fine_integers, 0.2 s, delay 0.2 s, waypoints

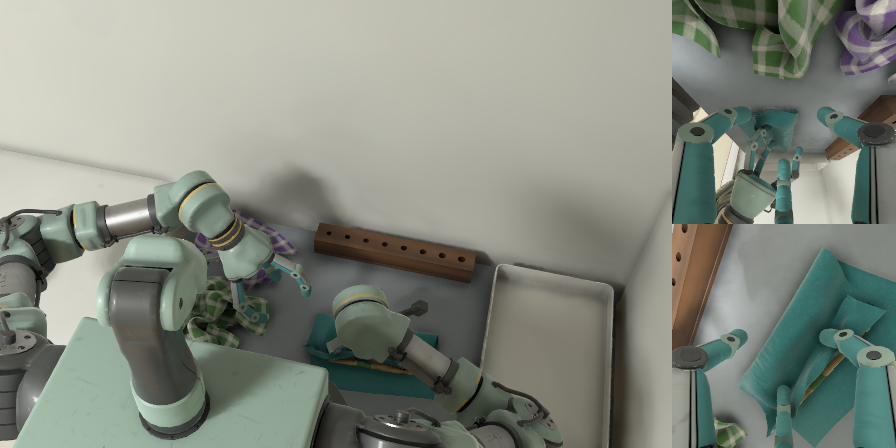R 442 -126 29, 45 0 -89, -89 -4 -45, 91, tips 0 -54 147, 47 26 147, -46 26 147. L 455 38 84, 1 -50 -86, 86 44 -25, 84, tips 0 50 147, 43 -25 147, -43 -25 147. Camera -302 -239 1205, 63 15 -76, 24 -97 0
44213,-12580,2908,-20030,19263,-4696,9147,0,-5424,14701,4650,2636,14679,-4649,2650,14687,45453,3842,8398,13905,24310,-6539,8373,0,5025,14686,4346,-2478,14704,-4262,-2482,14702

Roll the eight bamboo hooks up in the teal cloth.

42538,-12599,2848,-20029,19276,-4692,9524,0,-5351,14700,4840,2872,14578,-4806,2814,14685,45451,3854,8408,13963,24312,-6494,8414,0,5046,14686,4303,-2468,14705,-4290,-2511,14704
